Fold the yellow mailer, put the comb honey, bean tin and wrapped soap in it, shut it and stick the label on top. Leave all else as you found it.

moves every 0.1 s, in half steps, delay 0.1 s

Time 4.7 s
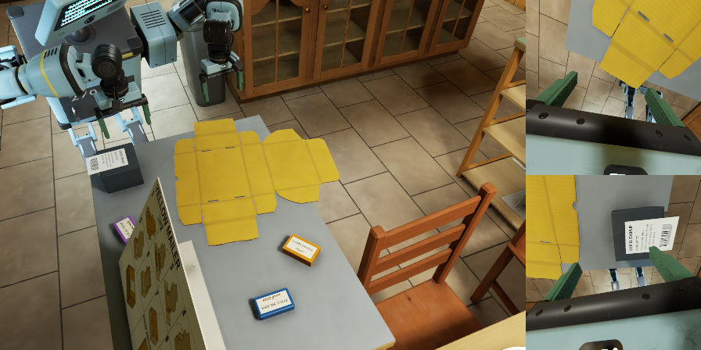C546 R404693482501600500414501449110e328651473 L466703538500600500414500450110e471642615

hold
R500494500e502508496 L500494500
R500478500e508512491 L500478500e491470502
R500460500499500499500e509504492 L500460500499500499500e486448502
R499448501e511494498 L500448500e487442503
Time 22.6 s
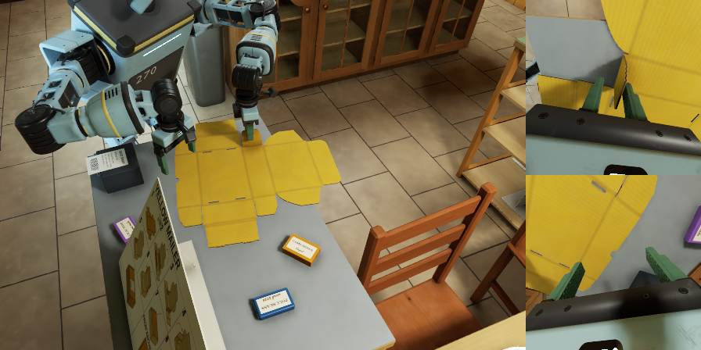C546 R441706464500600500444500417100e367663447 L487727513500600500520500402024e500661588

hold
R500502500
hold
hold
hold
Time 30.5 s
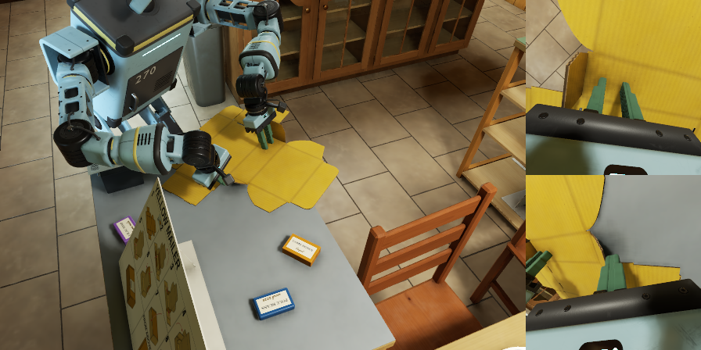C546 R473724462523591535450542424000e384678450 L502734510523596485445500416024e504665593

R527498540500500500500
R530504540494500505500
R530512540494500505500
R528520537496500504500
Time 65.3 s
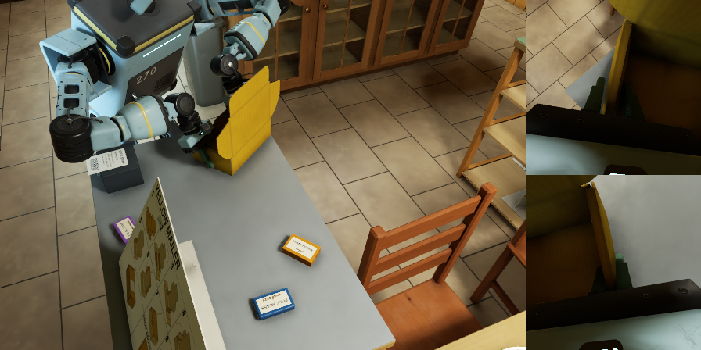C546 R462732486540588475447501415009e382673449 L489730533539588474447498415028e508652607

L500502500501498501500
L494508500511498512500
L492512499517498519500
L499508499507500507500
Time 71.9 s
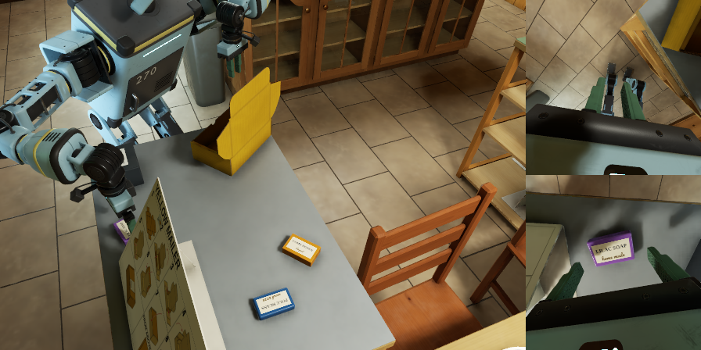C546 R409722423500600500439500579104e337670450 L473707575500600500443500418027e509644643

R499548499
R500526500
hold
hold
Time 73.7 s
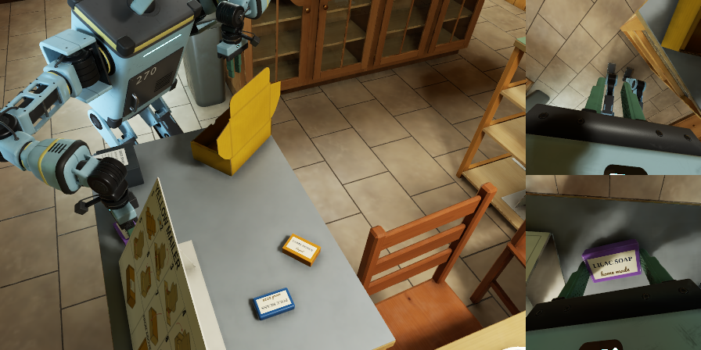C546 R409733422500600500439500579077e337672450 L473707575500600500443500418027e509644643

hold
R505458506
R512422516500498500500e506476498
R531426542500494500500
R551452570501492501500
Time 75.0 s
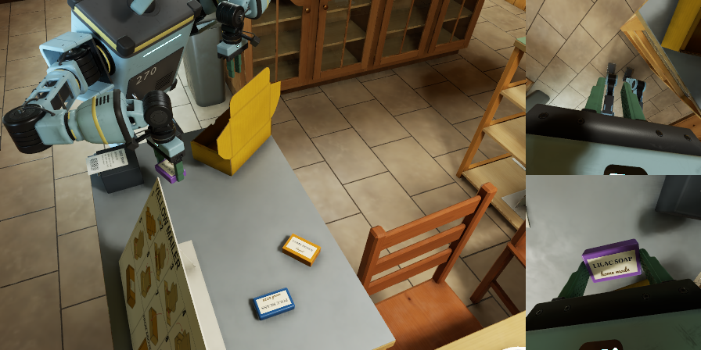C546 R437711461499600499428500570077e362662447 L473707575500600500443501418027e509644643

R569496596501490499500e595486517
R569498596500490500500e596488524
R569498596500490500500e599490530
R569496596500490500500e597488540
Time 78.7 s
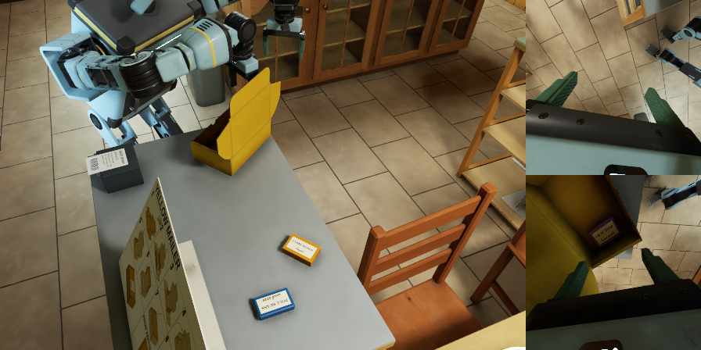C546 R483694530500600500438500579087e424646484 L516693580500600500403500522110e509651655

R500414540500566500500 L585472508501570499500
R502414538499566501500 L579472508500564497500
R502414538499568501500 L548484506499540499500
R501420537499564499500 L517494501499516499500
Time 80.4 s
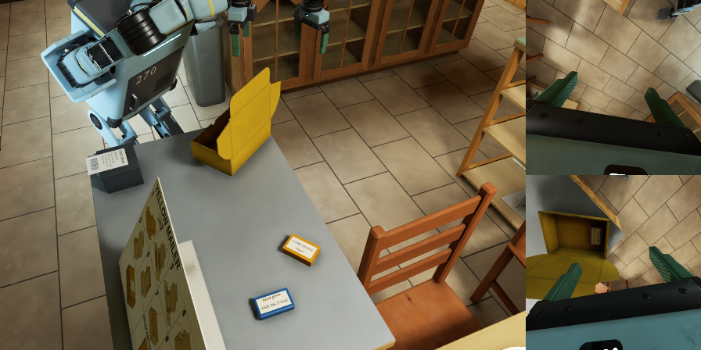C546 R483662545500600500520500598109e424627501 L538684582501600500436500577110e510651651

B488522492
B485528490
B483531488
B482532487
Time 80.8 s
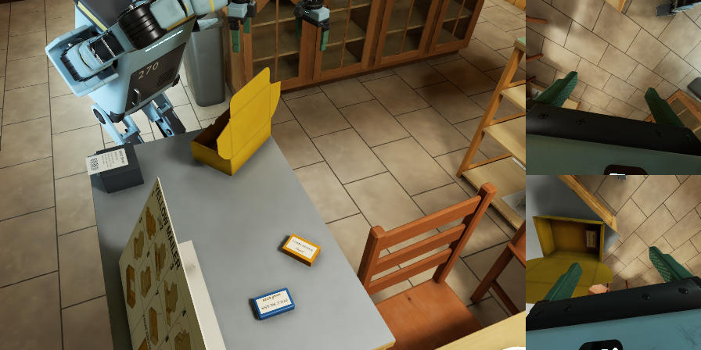C546 R483662552500600500523500597109e423627510 L539684588501600500437500578110e513651658

B483531488
B485529489
B487524491
B490517494
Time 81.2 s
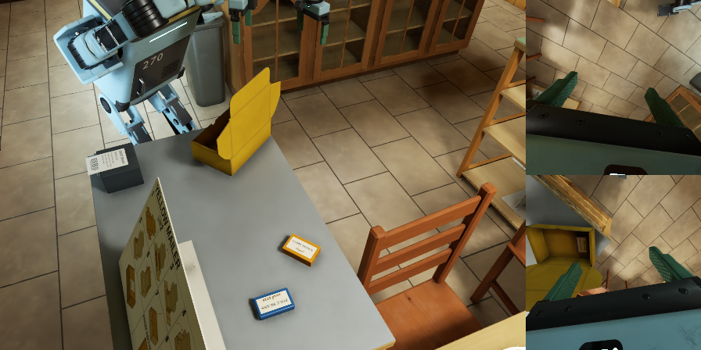C546 R483661565500600500526500597109e422627524 L541684599501600500440501580110e517651669

B495509497
hold
B501500499
B502502497
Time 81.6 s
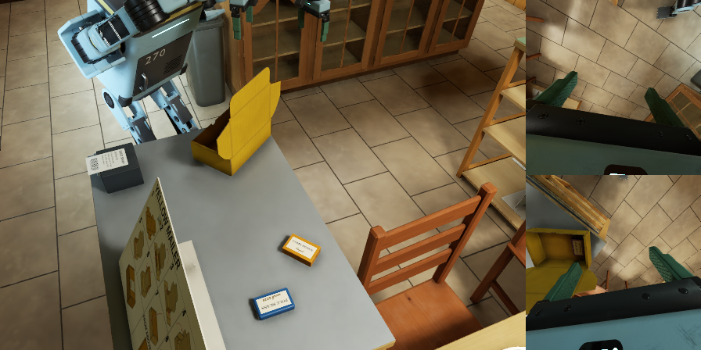C546 R484661569500600500527500596109e421627529 L541684603501600500441501581110e518651673

B502504496
B502506495
B503508493
B504509491
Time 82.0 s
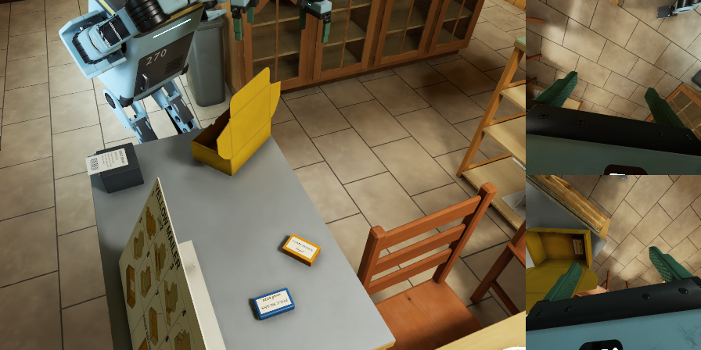C546 R485662568500600500528500596109e422627529 L543684601501600500442500582110e521651672

B504510490
B505512490
B506513488
B507515486
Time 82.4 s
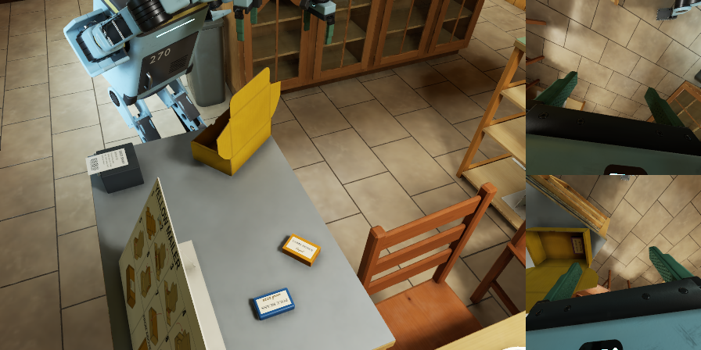C546 R487662567500600500531500595109e423627530 L546684598501600500445500583110e526651670

B507516485
B508517484
B509518483
B509520482
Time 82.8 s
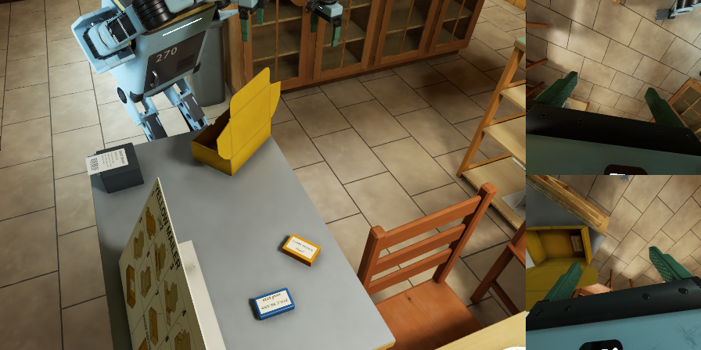C546 R492662566500600500535500594109e426627532 L552684595501600500448500586110e535651667

B510521480
B510522479
B511524478
B512525477
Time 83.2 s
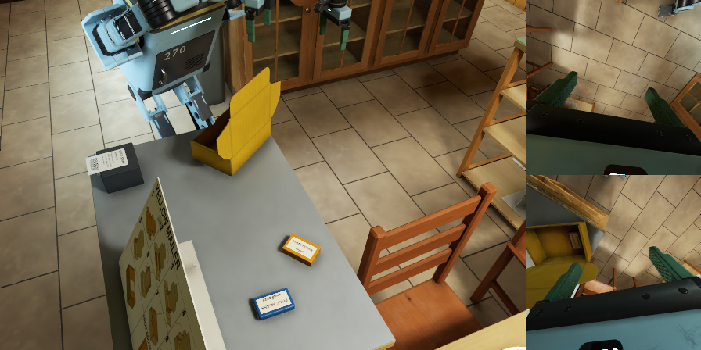C546 R496662565500600500540500592109e430627534 L558684590501600500453500588110e546651662

B512526475
B513527474
B513528474
B514529473
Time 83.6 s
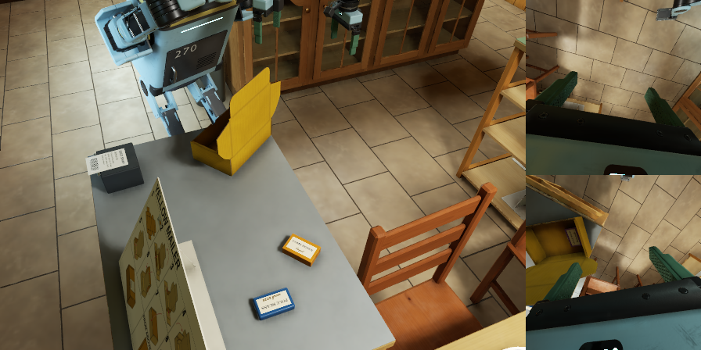C546 R504662562500600500547500588109e434627537 L567684582501600500460500592110e560651656

B514530472
B515531471
B515532470
B516533469
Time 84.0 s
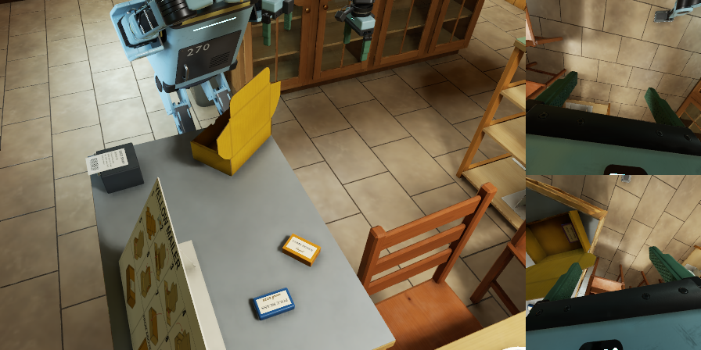C546 R511662559500600500554500584109e440627539 L575684574500600500467500594110e576651647

B516534468
B517535467
B517535466
B517536466
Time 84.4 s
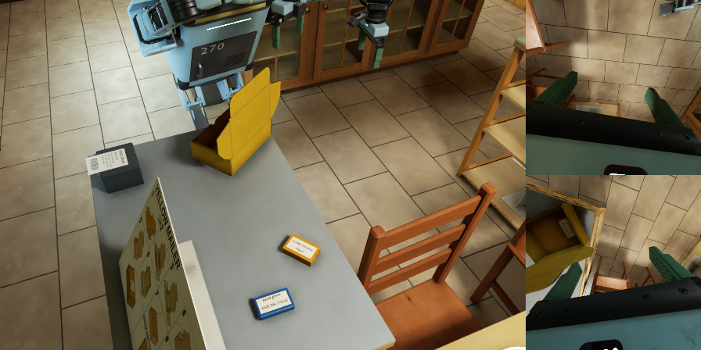C546 R520662553500600500563500578109e447627541 L585684561500600500478500597110e592651635

B518536465
B518537465
B518538464
B519539464
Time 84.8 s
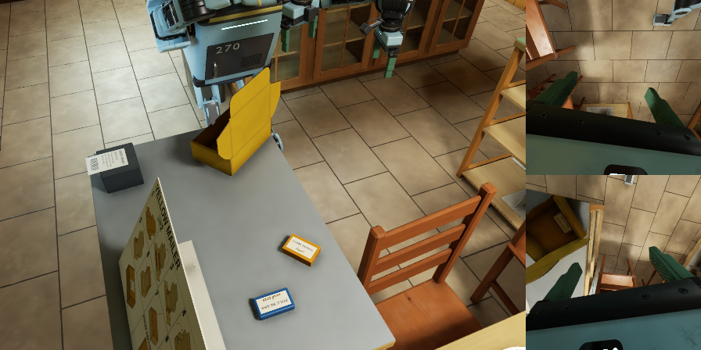C546 R528662547500600500571500571109e454627542 L594684548500600500488500599110e608651621

B519539463
B519539463
B519539463
B519540463
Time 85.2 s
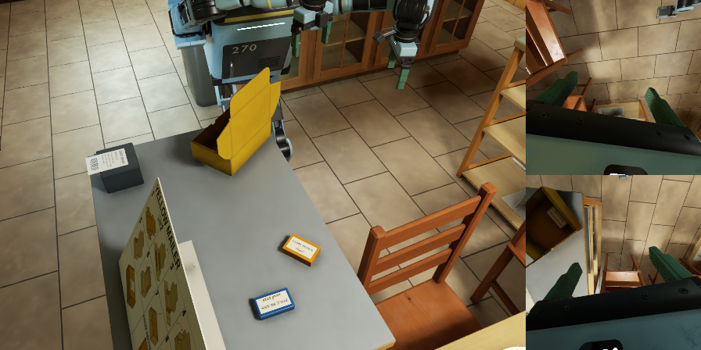C546 R536662539500600500578500563109e462627543 L602685533500600500499500600110e624651603

B519540462
B520540462
B520540462
B520541461
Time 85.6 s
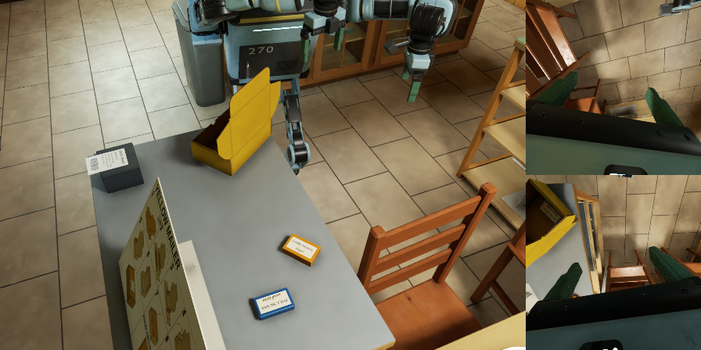C546 R542662532500600500584500554109e470627543 L607684519500600500509500600110e638651584

B520541461
B520540462
B519540462
B519540462
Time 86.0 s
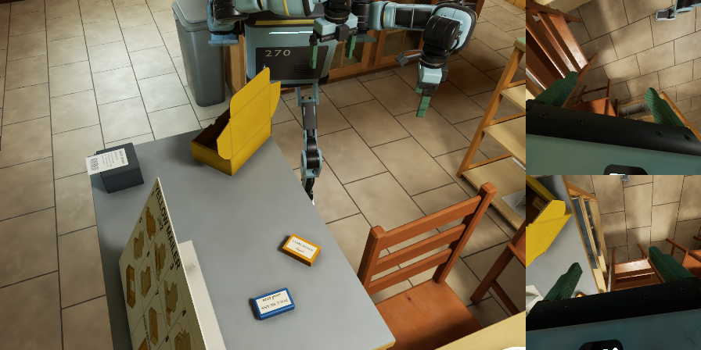C546 R549662520500600500590500543109e478627541 L612684499500600500522500597110e650651563

B519540462
B520540462
B520540462
B519540463
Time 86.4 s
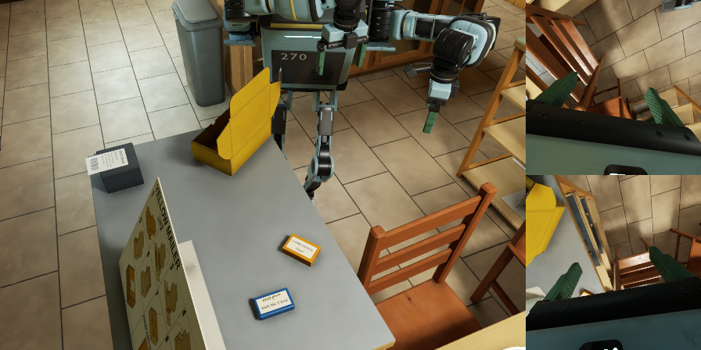C546 R553662512500600500594500533109e486627539 L614684484500600499532500595110e659651541

B518539464
B519538464
B519538464
B518537464
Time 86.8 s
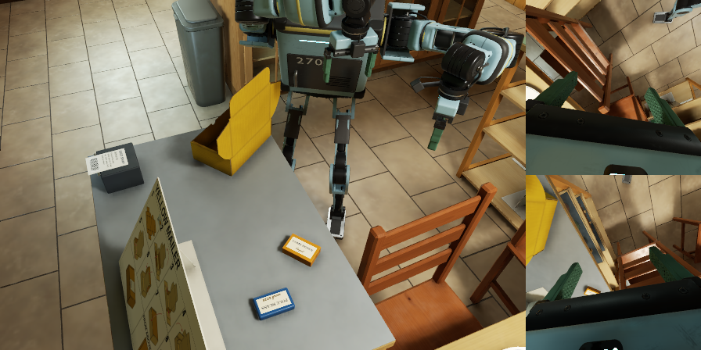C546 R558662501500600500597500523109e493627536 L614684467500600500543500590110e666651518

B517537465
B517536466
B517535466
B517535467
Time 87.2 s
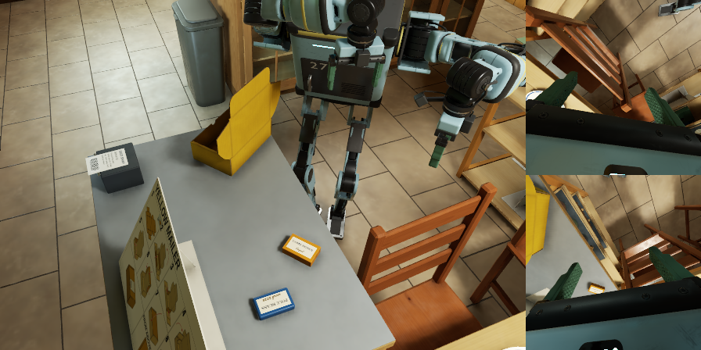C546 R560662491500600500599500512109e500627533 L613685451500600500552500585110e669651496

B517534468
B516533469
B515532470
B515532470
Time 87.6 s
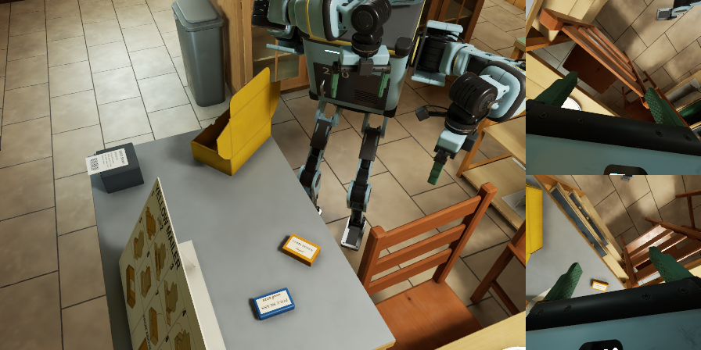C546 R561662480500600500600500501109e505627529 L609685434500600500561500579110e671651476

B515531471
B514529472
B513528474
B513527475
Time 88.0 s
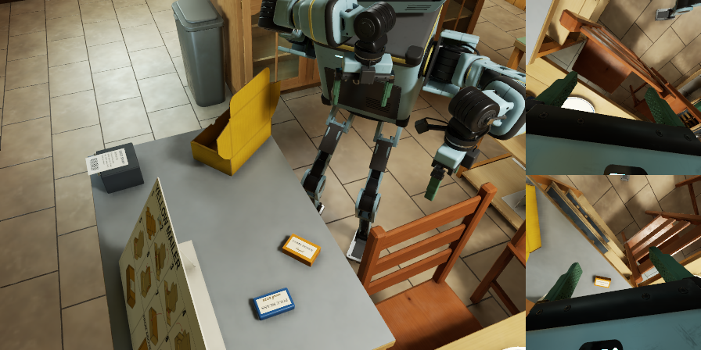C546 R562662472500600500600500493109e510627525 L606685423500600499567500574110e670651458

B512526475
B512525476
B511524477
B511523479
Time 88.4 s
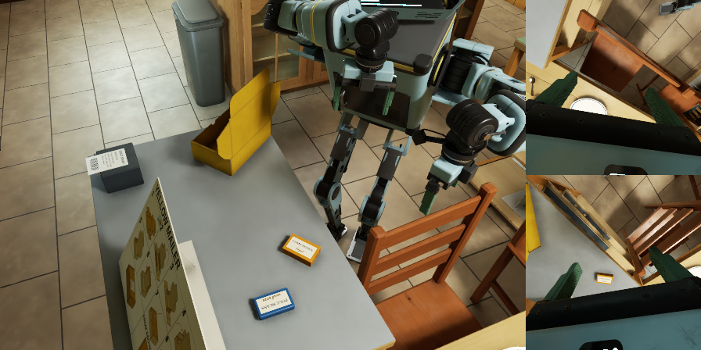C546 R561662465500600500599500485109e514627521 L601685412500600500573500569110e668651442

B510522480
B509520481
B508519482
B508517484
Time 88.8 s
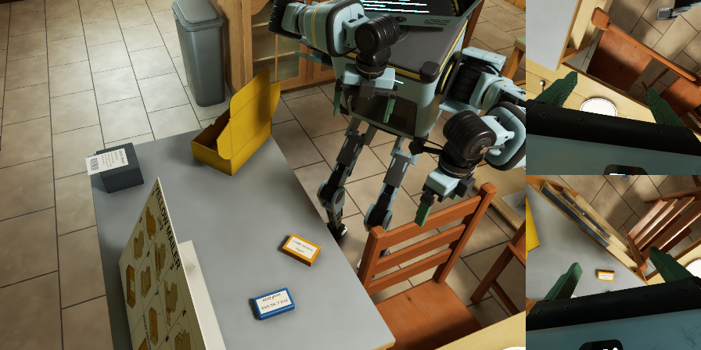C546 R560662458500600500598500478109e517627518 L597685402500600500577500563110e666651429

B508516485
B507515486
B506514487
B505512489
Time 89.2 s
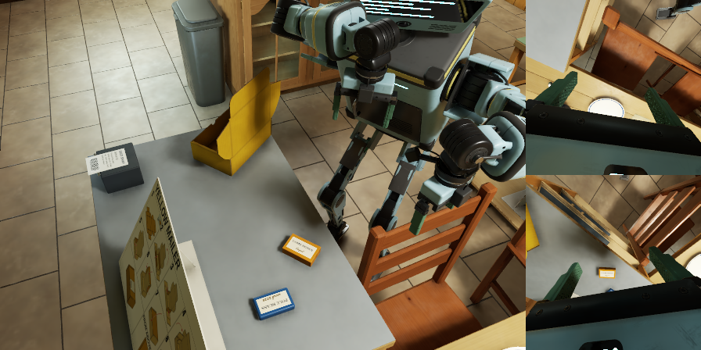C546 R559662453500600500596500474109e519627515 L593685396500600500580500559110e664651420

B505510491
B504509492
B504508493
B503506494
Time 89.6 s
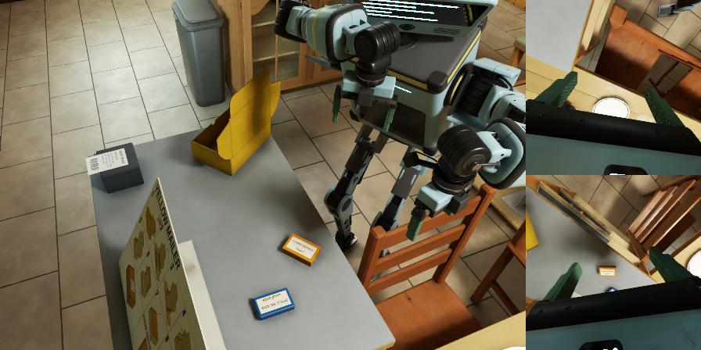C546 R559662450500600500596500471109e521627514 L591684392500600499582500557110e662651414

B502504495
B501503497
hold
hold
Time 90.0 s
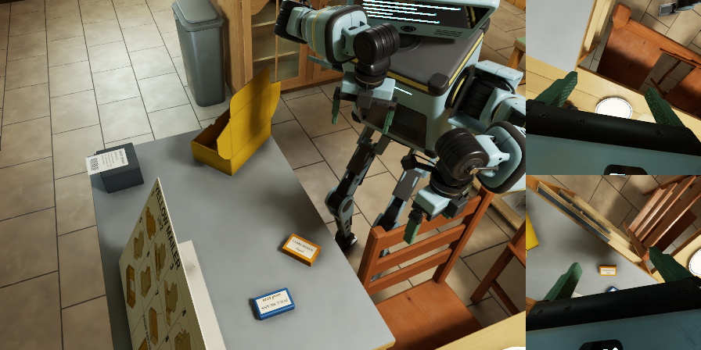C546 R558662449500600500595500469109e521627513 L590685390500600500583500556110e661651411

B501501499
B501502498
B501503497
B502504496
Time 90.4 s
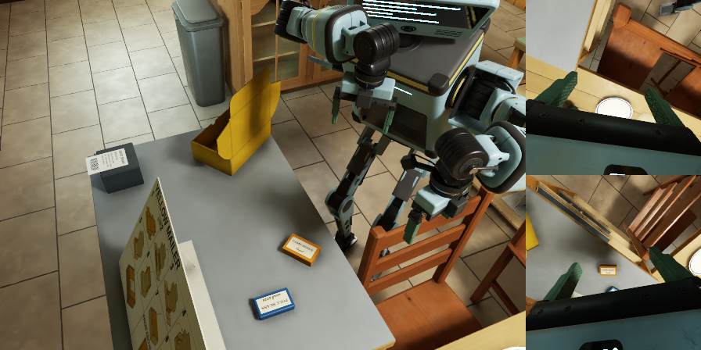C546 R558662449500600500595500469109e521627513 L589684390500600499583500556110e661651410

B502505496
B502505495
B503506494
B503507494
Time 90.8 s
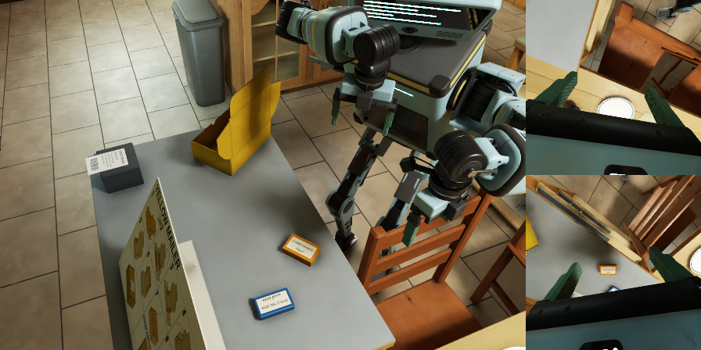C546 R558662448500600500595500468109e522627512 L589685388500600499584500555110e660651408

B503508493
B504508492
B504508492
B504509492
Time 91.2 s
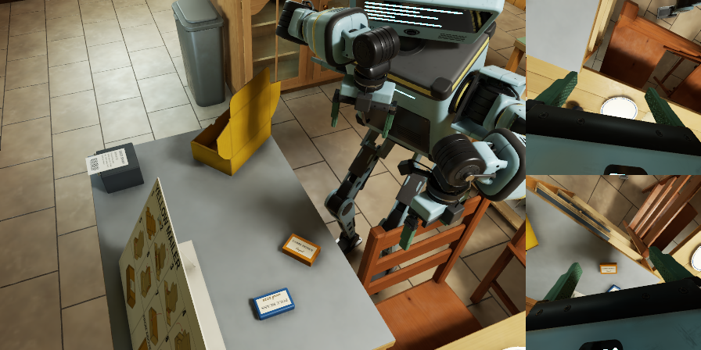C546 R558662446500600500594500466109e523627511 L587684386500600499585500553110e659651404

B504510491
B504510491
B505509491
B505509491
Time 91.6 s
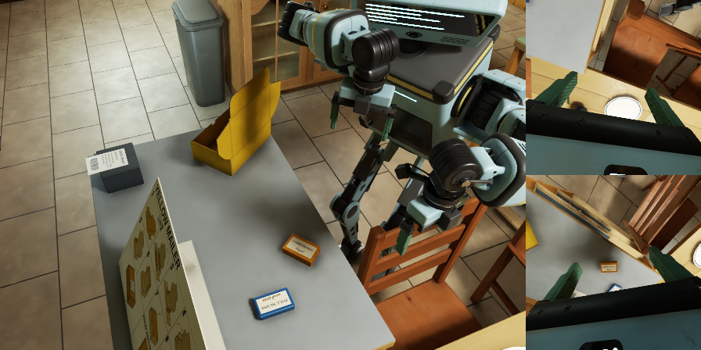C546 R557662443500600500593500463109e524627509 L585685383500600500586500550110e657651398

B504510491
B504510491
B504509491
B504509492
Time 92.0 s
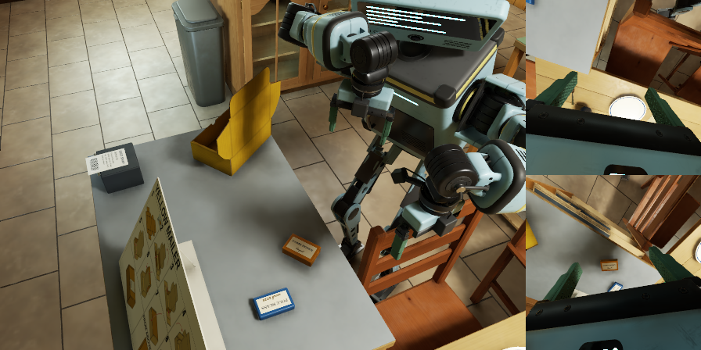C546 R556662440500600500592500461109e525627507 L582684379500600499588500548110e655651393

B504509492
B504508492
B504507493
B503507494
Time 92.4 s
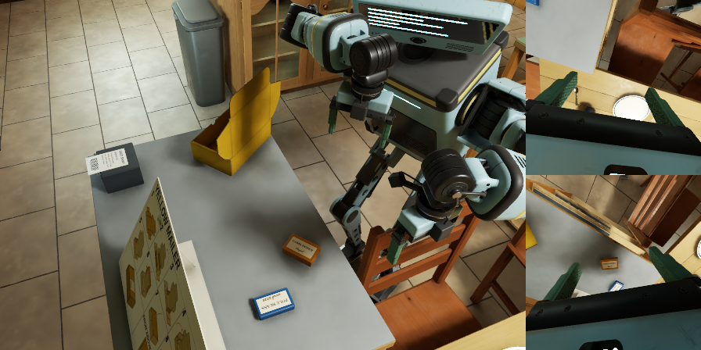C546 R555662438500600500591500459109e525627506 L579685376500600500589500546110e653651388

B502506494
B502505495
B502505496
B502504497
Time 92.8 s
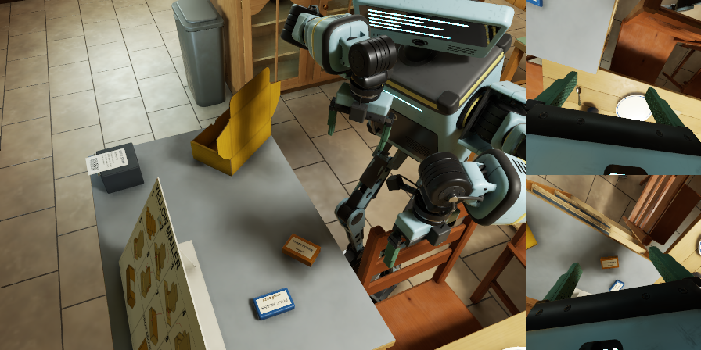C546 R555662437500600500590500457109e526627505 L578685375500600500590500544110e651651385

B502503497
hold
hold
hold
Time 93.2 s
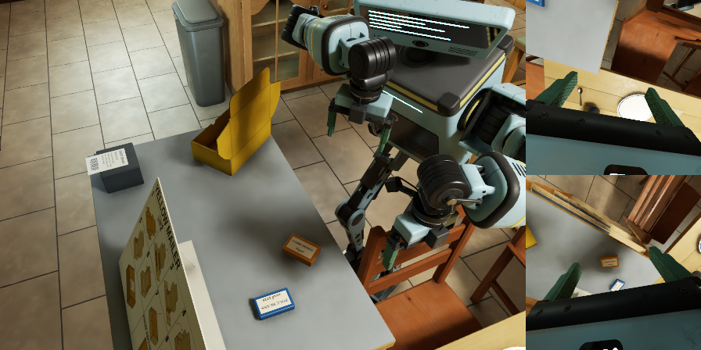C546 R554662436500600500590500456109e526627504 L577685373500600500590500544110e651651383

B500501499
hold
B501502498
B501503498
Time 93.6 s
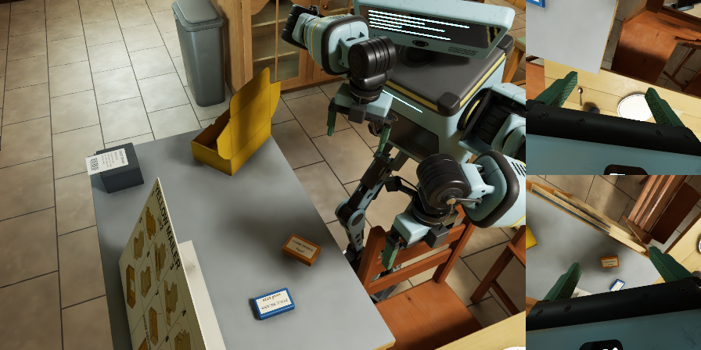C546 R554662436500600500590500456109e526627504 L577684373500600499590500543110e650651383

B501503497
B501503497
B502503497
B502504497
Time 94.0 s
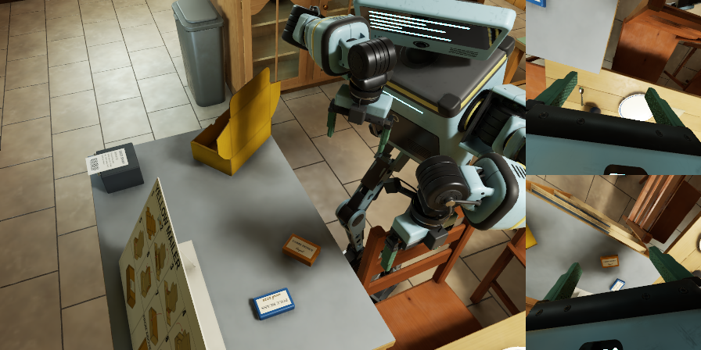C546 R554662435500600500590500455109e527627504 L576684372500600500590500543110e650651382

B502504496
B502505495
B502505495
B502505496
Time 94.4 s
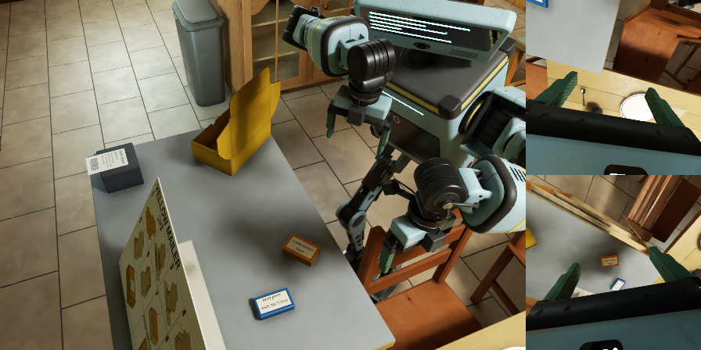C546 R554662434500600500589500455109e527627503 L575685371500600500591500542110e649651380

B502505496
B502505496
B502504496
B500499501
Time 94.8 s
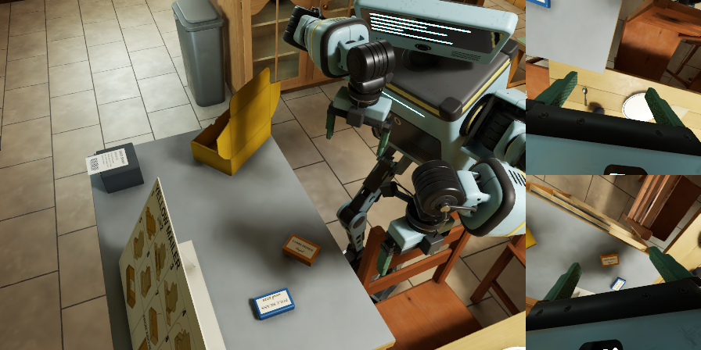C546 R553662433500600500588500453109e527627502 L574685369500600500591500540110e648651377

hold
hold
hold
hold
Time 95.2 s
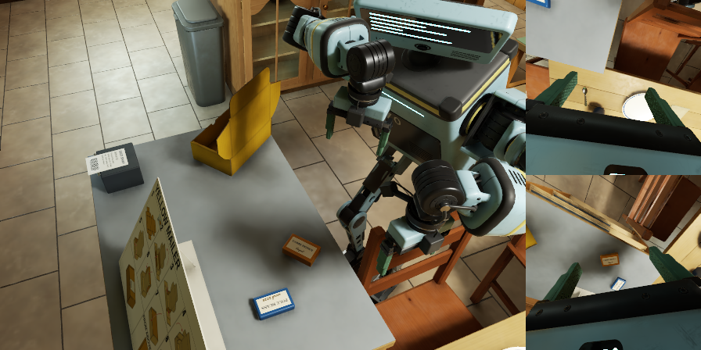C546 R553662433500600500588500453109e527627502 L574684370500600499591500541110e648651377

hold
hold
hold
hold
